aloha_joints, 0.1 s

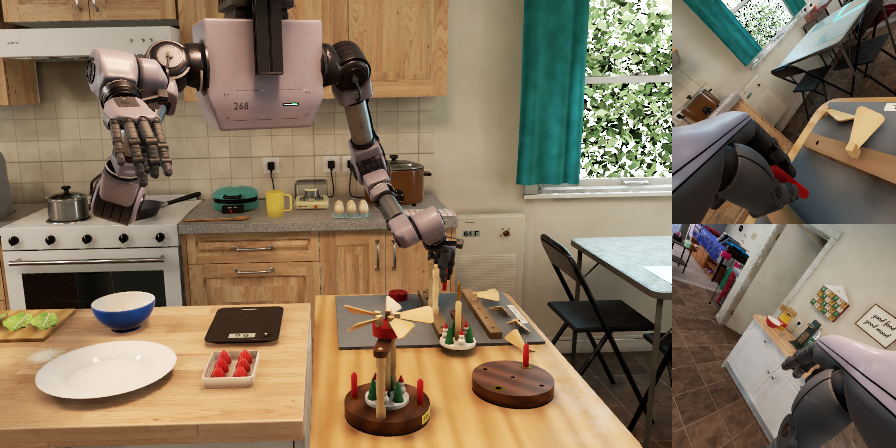R joints 26 24 125 29 -95 8, 549 -320 1351, 25 4 -97, 95 16 26, 96, tips 15 -12 123, 26 105 124, 5 106 125, -16 106 122, -40 102 103. L joints -35 21 103 -9 -104 138, 89 489 951, -14 6 -99, 66 -74 -14, 3, tips 15 -37 125, 21 -57 126, 5 -53 125, -12 -43 56, -28 -40 51. Torso joints 787. Base. Camera 1594 -406 1485, -91 35 -21, 36 93 -2
[-0.602, 0.375, 1.794, -0.150, -1.812, 2.406, 0.04, 0.015, -0.037, 0.125, 0.021, -0.057, 0.126, 0.005, -0.053, 0.125, -0.012, -0.043, 0.056, -0.028, -0.040, 0.051, 0.459, 0.417, 2.183, 0.509, -1.667, 0.144, 1.00, 0.015, -0.012, 0.123, 0.026, 0.105, 0.124, 0.005, 0.106, 0.125, -0.016, 0.106, 0.122, -0.040, 0.102, 0.103, 0.787, 0.000, 0.000, 0.000]

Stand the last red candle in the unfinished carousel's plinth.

[-0.528, 0.385, 1.762, -0.238, -1.752, 2.238, 0.00, 0.017, -0.051, 0.120, 0.020, -0.048, 0.123, 0.005, -0.048, 0.123, -0.012, -0.043, 0.056, -0.027, -0.040, 0.051, 0.460, 0.417, 2.183, 0.510, -1.667, 0.145, 1.00, 0.015, -0.012, 0.123, 0.026, 0.105, 0.124, 0.005, 0.106, 0.125, -0.016, 0.106, 0.122, -0.040, 0.102, 0.103, 0.787, 0.000, 0.000, 0.000]
